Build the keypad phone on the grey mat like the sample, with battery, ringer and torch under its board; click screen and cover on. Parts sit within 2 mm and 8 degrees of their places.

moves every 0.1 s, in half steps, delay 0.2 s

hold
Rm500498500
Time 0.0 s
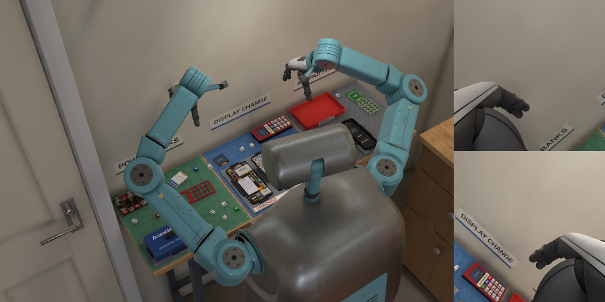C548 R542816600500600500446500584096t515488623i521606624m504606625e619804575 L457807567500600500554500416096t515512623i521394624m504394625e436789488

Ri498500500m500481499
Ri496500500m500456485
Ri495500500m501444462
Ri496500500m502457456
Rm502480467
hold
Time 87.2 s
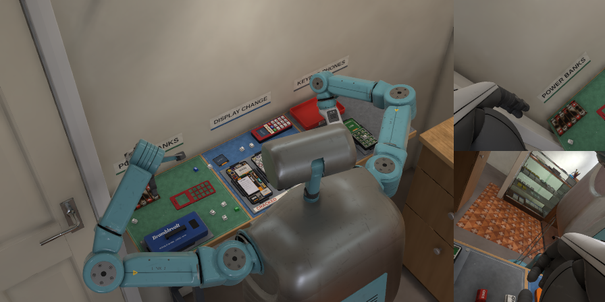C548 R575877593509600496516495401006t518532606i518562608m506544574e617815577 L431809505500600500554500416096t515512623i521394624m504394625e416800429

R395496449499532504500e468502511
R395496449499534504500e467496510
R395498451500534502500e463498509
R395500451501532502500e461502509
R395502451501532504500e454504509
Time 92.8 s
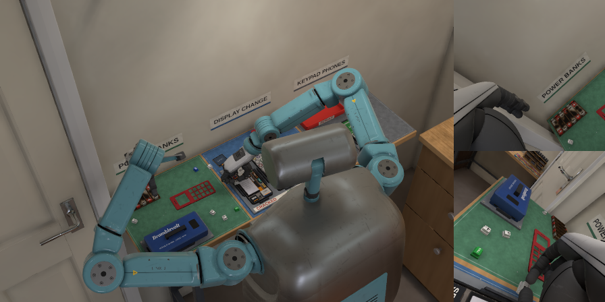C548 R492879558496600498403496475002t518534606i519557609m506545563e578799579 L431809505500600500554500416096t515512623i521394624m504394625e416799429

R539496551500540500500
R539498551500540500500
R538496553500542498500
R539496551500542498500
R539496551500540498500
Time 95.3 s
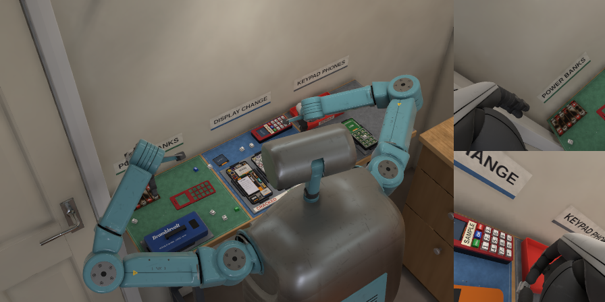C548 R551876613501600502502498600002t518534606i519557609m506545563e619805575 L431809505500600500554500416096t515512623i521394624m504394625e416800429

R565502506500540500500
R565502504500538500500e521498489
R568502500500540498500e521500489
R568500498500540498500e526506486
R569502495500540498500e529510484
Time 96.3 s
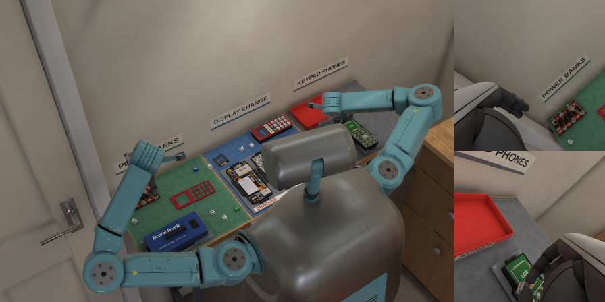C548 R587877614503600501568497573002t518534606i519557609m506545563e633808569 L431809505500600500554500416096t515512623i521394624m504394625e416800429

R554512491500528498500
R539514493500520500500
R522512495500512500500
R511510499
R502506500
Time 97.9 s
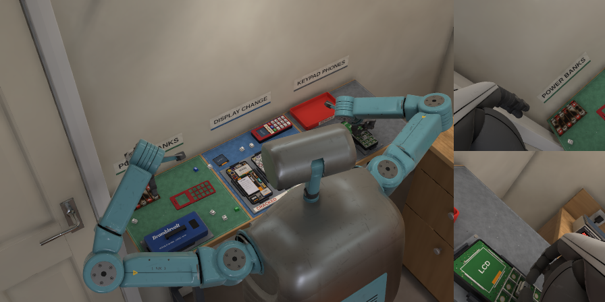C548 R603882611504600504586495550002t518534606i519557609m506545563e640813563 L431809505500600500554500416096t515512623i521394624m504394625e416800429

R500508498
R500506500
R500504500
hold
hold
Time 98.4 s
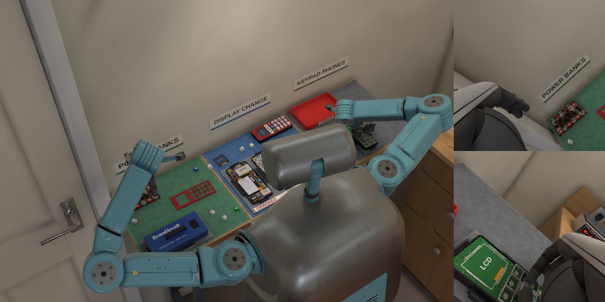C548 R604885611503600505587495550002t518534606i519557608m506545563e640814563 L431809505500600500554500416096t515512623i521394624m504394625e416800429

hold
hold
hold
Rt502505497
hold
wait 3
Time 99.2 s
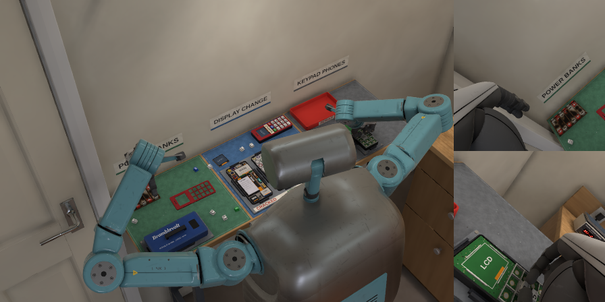C548 R604885611503600505587495550002t518534606i519557608m506545563e640814563 L431809505500600500554500416096t515512623i521394624m504394625e416800429

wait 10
Rt501505498
Rt500502499i500498499
Rt500499500i500501500
hold
Rt500498500i500502500
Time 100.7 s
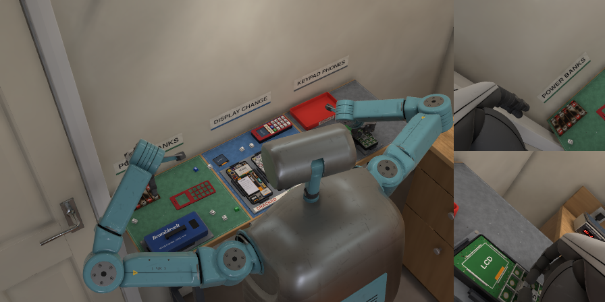C548 R604885611503600505587495550002t518534606i518557608m506545563e640814563 L431809505500600500554500416096t515512623i521394624m504394625e416800429

Ri500504500m500499503
Rt499500500m500498507
R500498500m500499508
R500492500m500499507
R494484500500498500500m500500505
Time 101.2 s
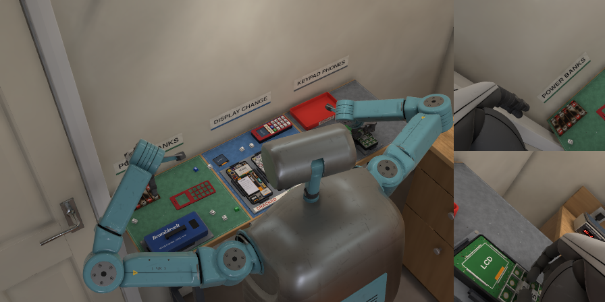C548 R604885611503600505587495550005t518532606i518561608m506543567e640814563 L431809505500600500554500416096t515512623i521394624m504394625e416800429

R483480504500494500500t500499500i499500499
R461478507500488500500m500501502
R442478508500482500500e469478525
R419484509500476500500m500500501e454476534
R403488509498470500500
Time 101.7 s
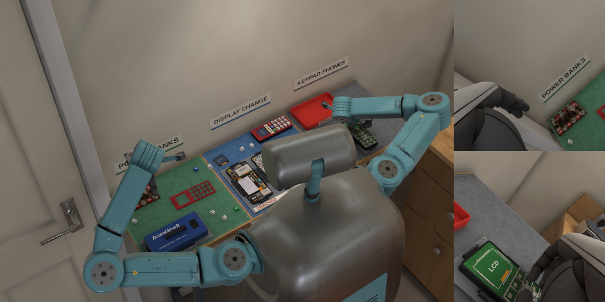C548 R598880611503600505583495555006t517532606i518562608m506543573e639812564 L432809505500600500554500416096t515512623i521394624m504394625e416800429

R394492504498466501500
R391492498500464502500
R391494491500464502500e435486531
R392492487498462500500e431482528
R395494482498462500500e435484523
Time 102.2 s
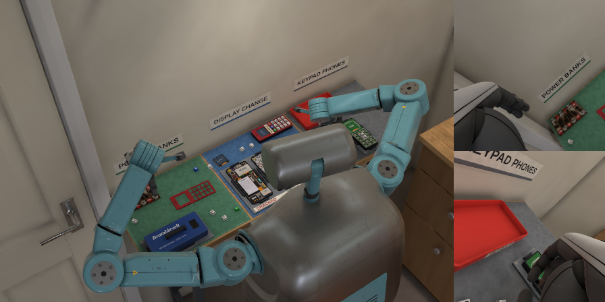C548 R571877612501600505564495577006t518532606i518562608m506543574e624808574 L431809505500600500554500416096t515512623i521394624m504394625e416800429

R396494478500462502500e440490518
R397494476500462502500e438492516
R397496474500462502500e437494513
R397498476498462500500e434492510
R397498476500462500500
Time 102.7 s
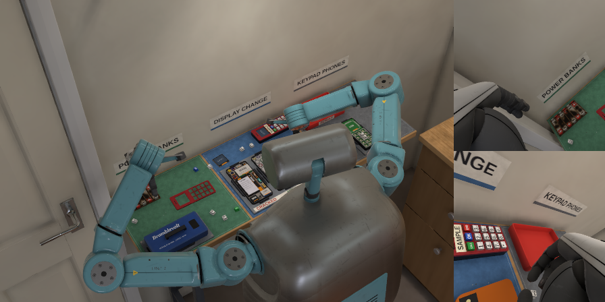C548 R544876605500600504534496594006t518532606i518562608m506543574e606804579 L432809505500600500554500416096t515512623i521394624m504394625e416800429

R397500474500462502500
R397502474500462502500
R397502474500462500500e433498498
R399504475500462500500e435496494
R399504475500462502500e436504492
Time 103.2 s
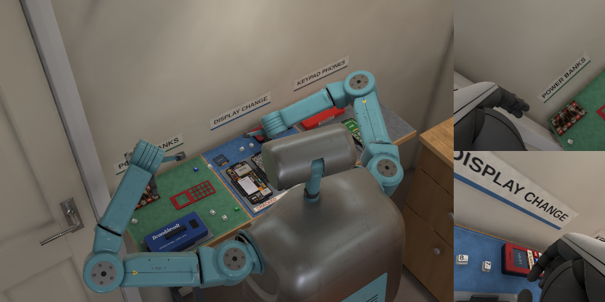C548 R516876598499600503500497600006t518532606i518562608m506543574e587804581 L432809505500600500554500416096t515512623i521394624m504394625e416800429

R397506474500462502500e436510490
R397508474500462500500e435516488
R397508474500462500500e436516484
R398512472500462502500e437518480
R397512474500462502500e436518476
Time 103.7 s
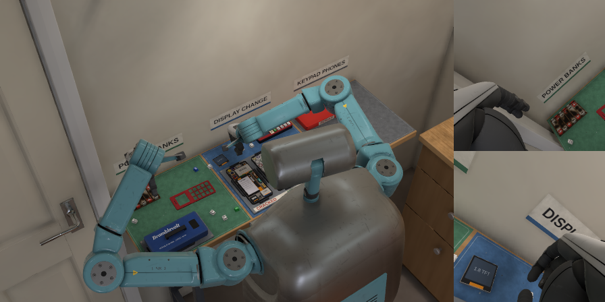C548 R489878591499600502465497594006t518532606i518562608m506543574e569806578 L431809505500600500554500416096t515512623i521394624m504394625e416800429

R403514476500462502500e436522474
R409518477501464502500e441524471
R424520481501472502500
R444520486500480500500
R467518492500488500500
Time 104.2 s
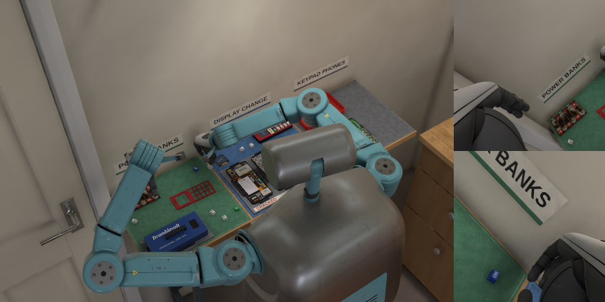C548 R463881583497600502436497577006t518532606i518562608m506543574e552811570 L431809505500600500554500416096t515512623i521394624m504394625e416800429

R484512498
R496506499501498502500
hold
hold
hold
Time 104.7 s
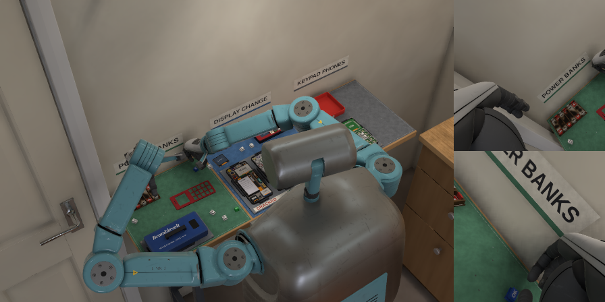C548 R457885581497600502430497572006t518532606i518562608m506543574e546815566 L431809505500600500554500416096t515512623i521394624m504394625e416800429

R500506500
R501510496500498500500
R500518494502498500500
R501522494
R501520496502498500500
R500514498
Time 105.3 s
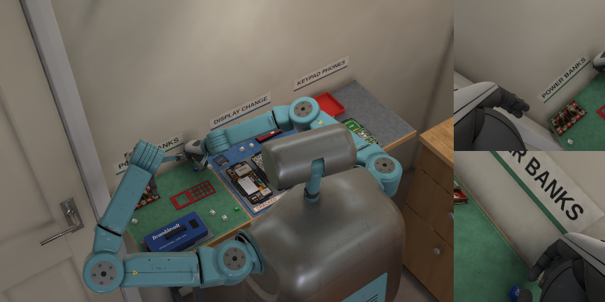C548 R457887581497600502430496571006t518532606i518562608m506543574e546817567 L431809505500600500554500416096t515512623i521394624m504394625e416800429

hold
hold
hold
Rt500505500i500495500
hold
Ri501495500
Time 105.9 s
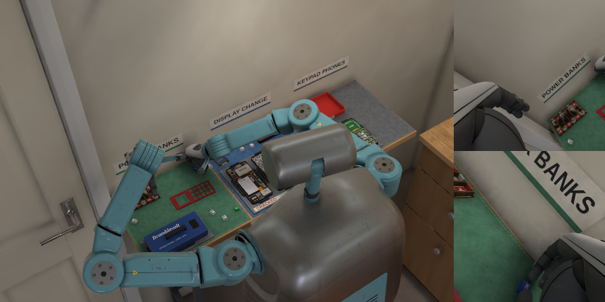C548 R457890580496600503429495570006t518532606i518562608m506543574e546818566 L431809505500600500554500416096t515512623i521394624m504394625e416800429

Rt500498500i500499500
Rt501500498i501498498m500500499
Rt501502498i501497498m500500497
Ri500496498
Rt500504499i500496499m500500497
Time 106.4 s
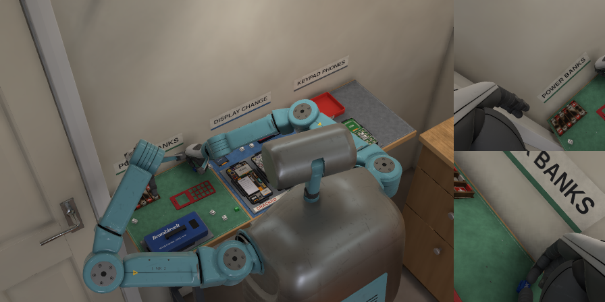C548 R457890580496600503429495570002t518534606i518558608m506543574e546818566 L431809505500600500554500416096t515512623i521394624m504394625e416800429

Rt500504498m500500497
Rt500505498i501495498m500500497
Rm500500497
R500498500m500500497
R502494500
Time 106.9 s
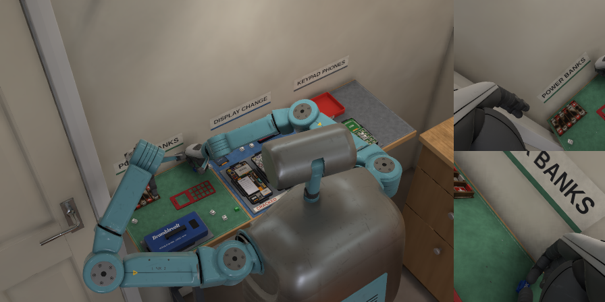C548 R457890580496600503429495570001t518534606i518558608m507543569e546818566 L431809505500600500554500416096t515512623i521394624m504394625e416800429

R510486502500504500500m500500497
R521478507500508500500
R542472513500516500500e528470519
R565470518500524500500m500501498e543464527
R585472523500530500500e556466531
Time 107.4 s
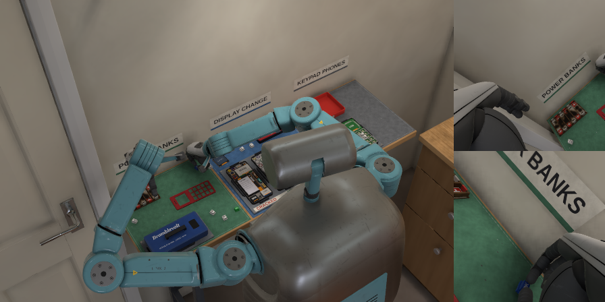C548 R460887581496600503431495572001t518534606i519557608m507543565e548816568 L431809505500600500554500416096t515512623i521394624m504394625e416800429

R597478526499536498500e563474530
R604484528499538498500e566478527
R609488527499540498500e568480523
R608486529500540498500e569482519
R608488529500540498500e570482515
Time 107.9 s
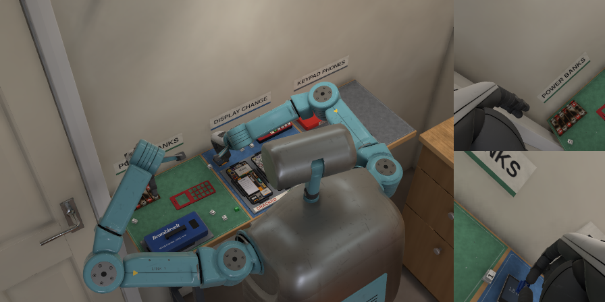C548 R482881588498600504454495589002t518534606i519557608m507544563e563809576 L431809505500600500554500416096t515512623i521394624m504394625e416800429

R608488529499540498500e571482512
R608488529499540498500e570488509
R608490529499540498500e568494507
R608492529499540498500e569496503
R608492529500540498500e568496498
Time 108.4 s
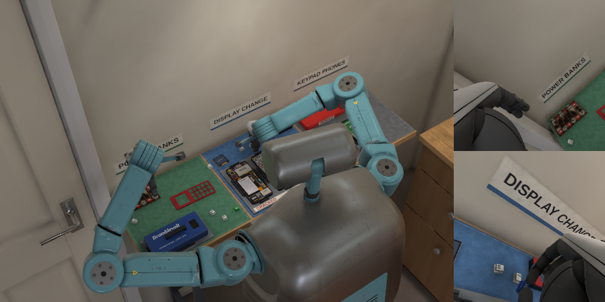C548 R510877596499600504488496599002t518534606i519557608m507544563e581804580 L431809505500600500554500416096t515512623i521394624m504394625e416800429

R609494527500540498500e571496495
R607496527500538498500e568500492
R606498529499538498500e571502489
R606498529500538500500e572504485
R609500525500540500500e568508482
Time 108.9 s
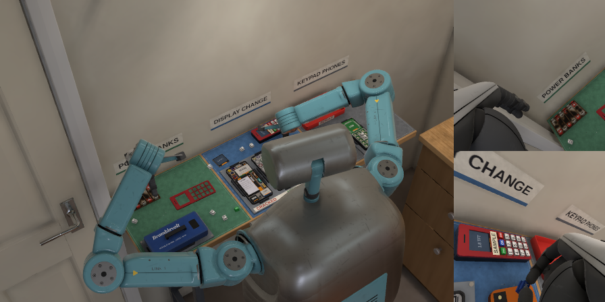C548 R539875604501600504524496597002t518534606i519557608m507544563e601804580 L432809505500600500554500416096t515512623i521394624m504394625e416800429

R610502521500540498500e567512480
R610502521500538498500e566508475
R609504517500538498500
R610504513500538498500
R609508511500536498500
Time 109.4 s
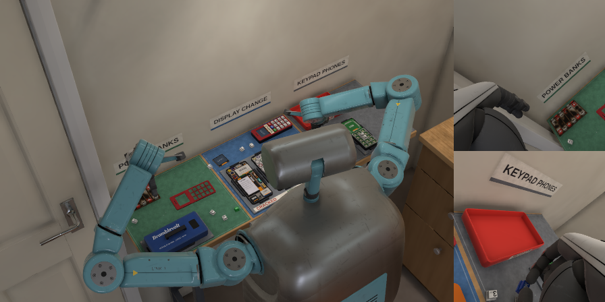C548 R567875611503600503557496582002t518534606i519557608m507544563e620806575 L431809505500600500554500416096t515512623i521394624m504394625e416800429

R603510509500534500500
R589514508500530500500
R566516506500522498500
R542516504500514498500
R520512501
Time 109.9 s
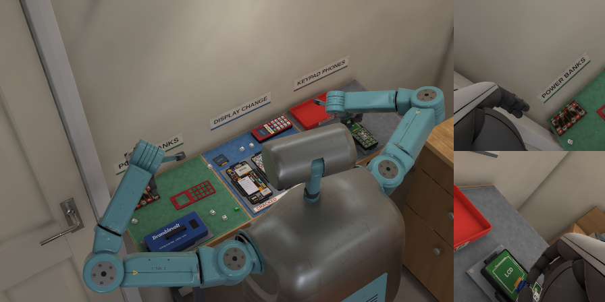C548 R595878614503600502580496560002t518534606i519557608m507544563e636810567 L432809505500600500554500416096t515512623i521394624m504394625e416800429

R506508500500502500500
hold
hold
hold
R500502498500502500500
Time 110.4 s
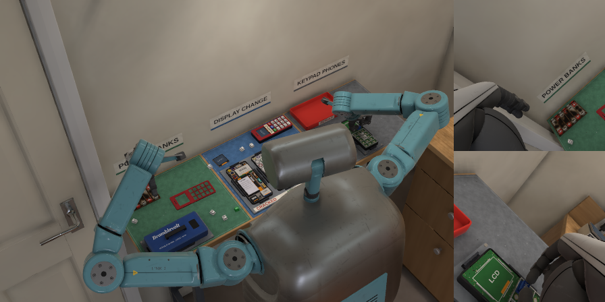C548 R601880615504600502583496555002t518534606i519557608m507544563e638812565 L431809505500600500554500416096t515512623i521394624m504394625e416800429

R503504497502502500500
R503510495504502501500
R504512493504504501500
R503512495504504501500
R503512497
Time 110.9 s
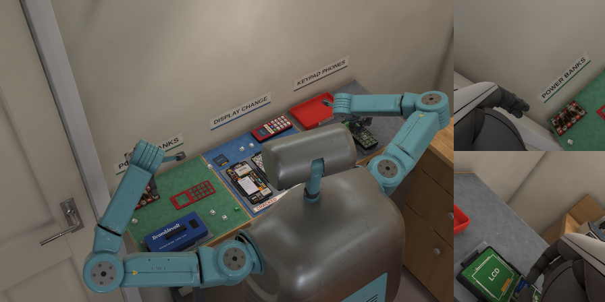C548 R601882614504600503584495553002t518534606i519557608m507544563e638812565 L431809505500600500554500416096t515512623i521394624m504394625e416800429

R502512499
R502510499
R500506500
R500504500
hold
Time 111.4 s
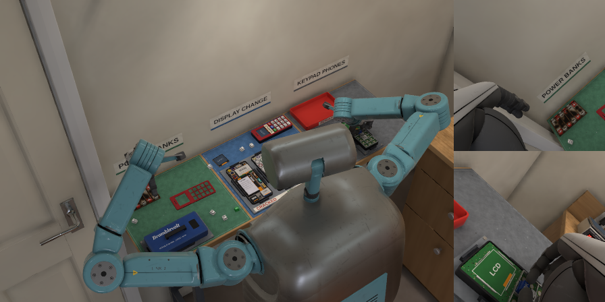C548 R602885613503600505585495552002t518534606i519557608m507544563e638813565 L431809505500600500554500416096t515512623i521394624m504394625e416800429

hold
hold
hold
hold
hold
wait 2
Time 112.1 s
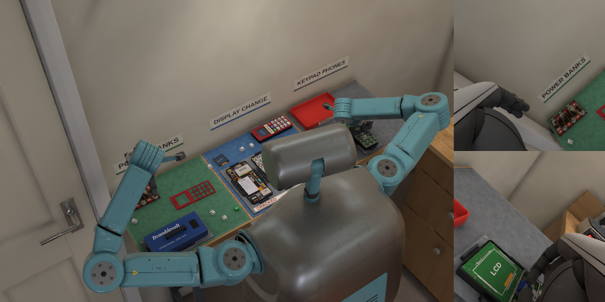C548 R602885613503600505585495552002t518534606i519557608m507544563e638813565 L431809505500600500554500416096t515512623i521394624m504394625e416800429

Rt500503499i500497499
Rt500501500i500499500
Rt500499500i500501500
Rt500498500i500502500
Rt500497500i500503500
Rt500499500i500503500m500499504
R500498500m500500506
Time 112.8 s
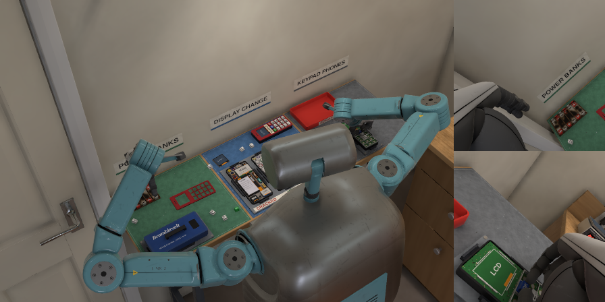C548 R602885613503600505585495552003t518533606i518558608m507544563e638813565 L431809505500600500554500416096t515512623i521394624m504394625e416800429

R500494500t500501500m500500507
R494488500m500500506
R484482500500496500500m500500505
R467478498500492500500
R445478497500486500500
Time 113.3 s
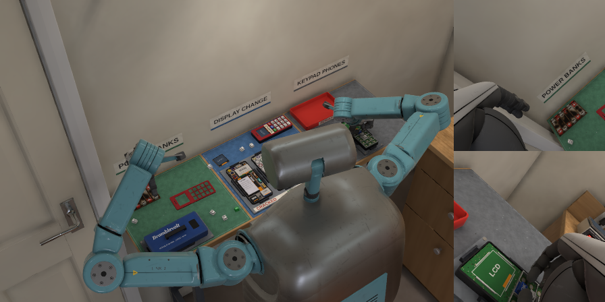C548 R601884614503600505585495552005t518532607i518561608m507544570e638813565 L432809505500600500554500416096t515512623i521394624m504394625e416800429

R421482495500480500500m500500501
R403488492498474500500e443482537
R394492488498470500500e437480538
R390492487500470502500e431482536
R389494483500470502500e426484533
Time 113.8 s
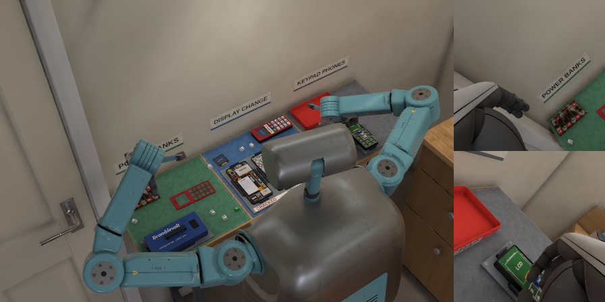C548 R585879612503600505576495564005t518533606i518561608m507544574e630810571 L431809505500600500554500416096t515512623i521394624m504394625e416800429

R390494479498468500500
R391492473498466500500
R395494468498466501500
R396496462500466502500e426490515
R398498456500466502500
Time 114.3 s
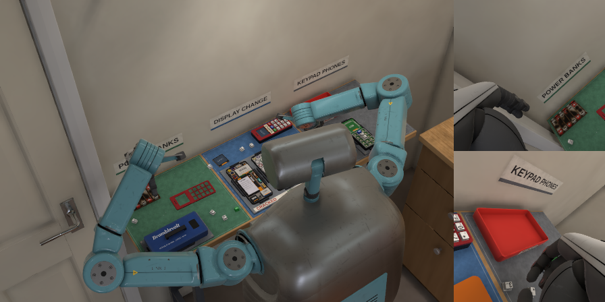C548 R556877606502600504555495584005t518533606i518561608m507544574e610806579 L431809505500600500554500416096t515512623i521394624m504394625e416800429

R401496451500464500500
R404498445498462500500
R408500440498462501500e430494499
R409502434498464501500
R415502429500462500500
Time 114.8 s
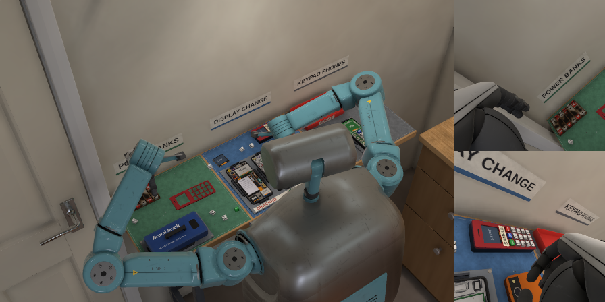C548 R529876593501600504525496597005t518533606i518561608m507544574e590805581 L431809505500600500554500416096t515512623i521394624m504394625e416800429

R417506426500462500500
R423506421500462502500e433504487
R428508416498462501500e434500484
R435508412500464500500e431502479
R443510407500464500500e435506478
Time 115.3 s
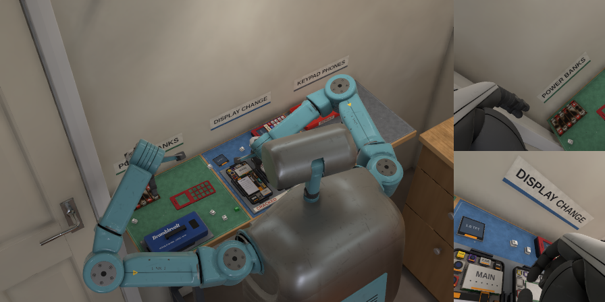C548 R507877574499600503491497599005t518533606i518561608m507544574e571806578 L431809505500600500554500416096t515512623i521394624m504394625e416800429

R453512406498466500500e442508477
R467512407498470500500e448510477
R482514417500476502500e456512479
R492516434500484502500e464512481
R499516456500490500500
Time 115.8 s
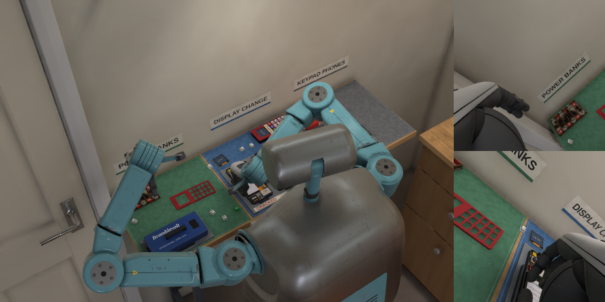C548 R494880549499600503460497592005t518533606i518561608m507544574e555807572 L431809505500600500554500416096t515512623i521394624m504394625e416800429

R501512478
R502510492
hold
hold
hold
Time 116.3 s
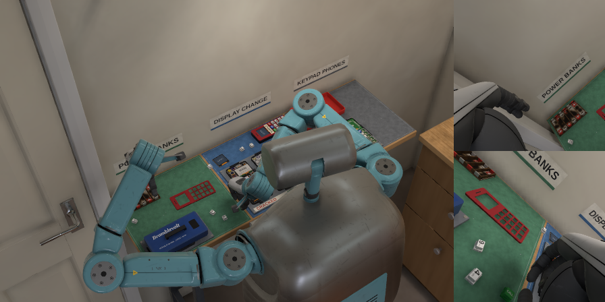C548 R493883539498600503452497588005t518533606i518561608m507544574e549810568 L431809505500600500554500416096t515512623i521394624m504394625e416800429

R500502498
R499508496
R496516493502498500500
R496520493
R497520495502500500500
R497518497
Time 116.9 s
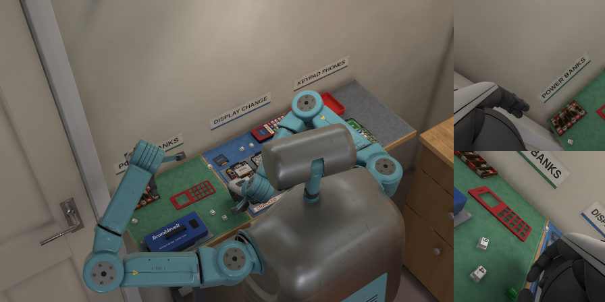C548 R493885538498600503452496588005t518533606i518561608m507544574e548811568 L431809505500600500554500416096t515512623i521394624m504394625e416800429

R499514498
R500510498
hold
hold
Rt500503500i500497500
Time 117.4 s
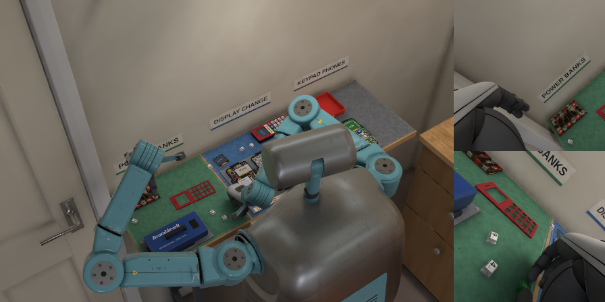C548 R492889537498600504452496588005t518533606i518561608m507544574e546814567 L431809505500600500554500416096t515512623i521394624m504394625e416800429

Rt500505500i500495500
Ri500495500
Ri501495500
Rt500497499i500499499
Rt500499498i500497498
Rt501502497i501496497m500500497
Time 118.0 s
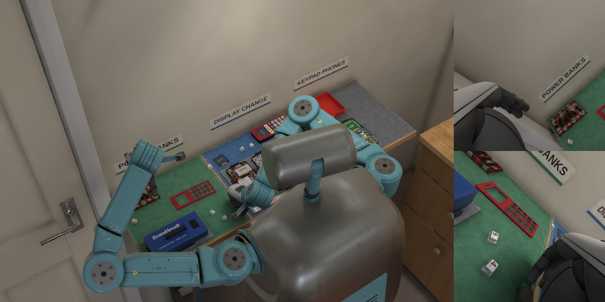C548 R492890537498600504452496588000t518536607i518557609m507544574e546814567 L431809505500600500554500416096t515512623i521394624m504394625e416800429

Rt501505498i501495498
Rm500500497
Rm500500497
Rt500505498m500500497
Ri501495497m500500497
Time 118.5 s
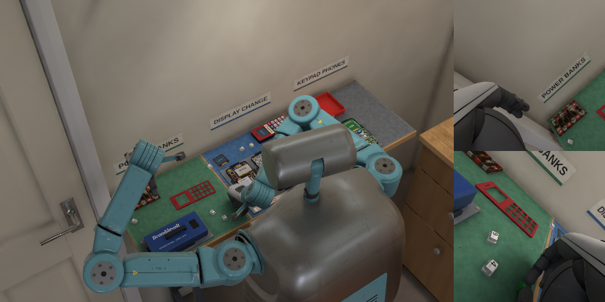C548 R492890537498600504452496588000t518535606i519555608m507544571e546814567 L431809505500600500554500416096t515512623i521394624m504394625e416800429

Rm500500497
hold
R500496502m500500497
R500490502
R500480510m500500497
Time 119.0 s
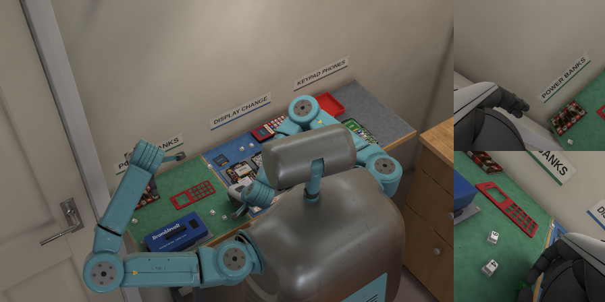C548 R492890537498600504452496588000t518535606i519555608m507544567e546814567 L431809505500600500554500416096t515512623i521394624m504394625e416800429

R499472520
R500466541e531468518
R503466563m500501499e546464524
R509472587e563470530
R518482601e576478533
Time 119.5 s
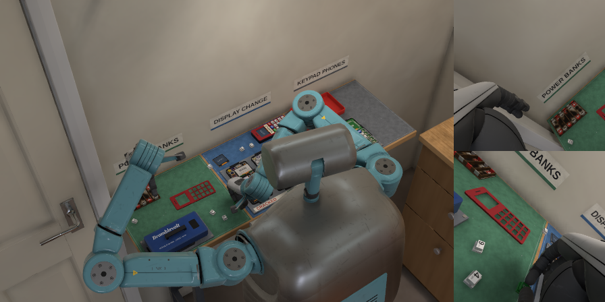C548 R492884542498600504452496588000t518535606i519555608m507544563e550810569 L431809505500600500554500416096t515512623i521394624m504394625e416800429

R529490606e586484534
R537492606e590488529
R549494603500500502500e595492524
R555494600e597494518
R565496595e597492510
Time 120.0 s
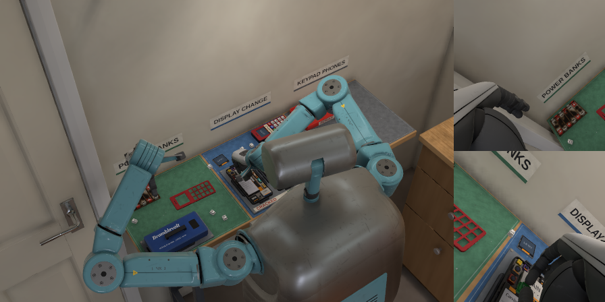C548 R497879567498600503452496588000t518535606i519555608m507545563e570804577 L431809505500600500554500416096t515512623i521394624m504394625e416800429

R570494590e596494503
R578494583e597496497
R586498577500498500500e597500491
R589494572
R596494563
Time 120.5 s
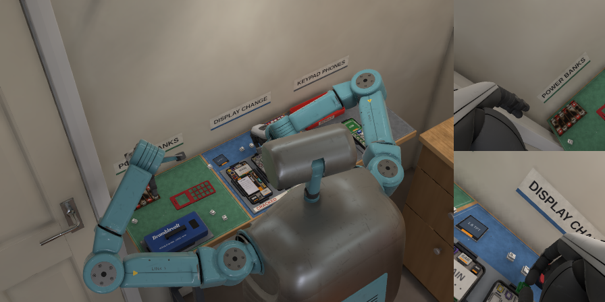C548 R514878592497600503452496588000t518535606i519555608m507545563e595803580 L432810505500600500554500416096t515512623i521394624m504394625e416800429

R600494554
R603496548498500500500e596524464
R605496541
R609496533
R612498522
